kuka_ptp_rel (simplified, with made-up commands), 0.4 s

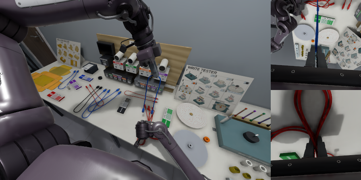R joints 18 6 -57 101 -58 -95 119, 383 60 19, 44 -3 -90, 7 100 0, 6. L joints 143 42 -116 106 -60 48 82, 459 85 417, 4 -44 -90, 100 8 0, 3. Torso joints 742. Base. Head 24 46. Camera 128 34 654, 63 28 -72, 41 -91 0

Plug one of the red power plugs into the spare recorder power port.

R: GRIP(6.0)
L: GRIP(0.0)
